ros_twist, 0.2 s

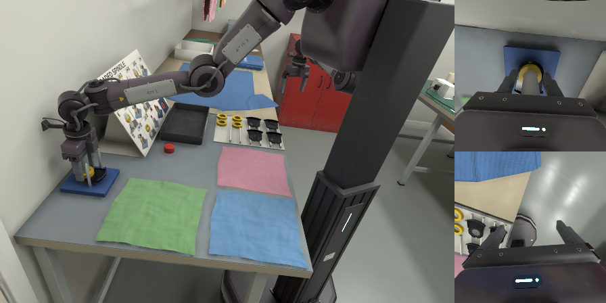R 494 -213 148, 0 0 -100, 0 -100 0, 110. L 224 724 47, 0 0 -100, 89 -46 0, 58. Base. Camera -538 678 606, 73 -41 -55, -42 -90 12

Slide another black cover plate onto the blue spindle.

right_twist: {linear: {x: 0.000, y: 0.000, z: 0.000}, angular: {x: 0.00, y: 0.00, z: 0.00}}
right_gripper: {position: 0.110}
left_twist: {linear: {x: 0.000, y: 0.003, z: 0.060}, angular: {x: 0.00, y: 0.00, z: 0.00}}
left_gripper: {position: 0.058}
cmd_vel: {linear: {x: 0.000, y: 0.000}, angular: {z: 0.00}}
